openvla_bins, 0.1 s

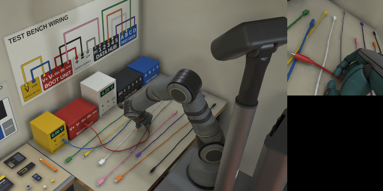R -6 137 1450, -20 68 70, 78 -32 53, 4, tips 14 27 90, 15 52 91, 6 36 62. Base. Camera 995, 2 -80 -61

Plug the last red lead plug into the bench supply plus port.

129 122 122 128 128 125 13 128 128 128 128 128 128 128 128 128 128 128 128
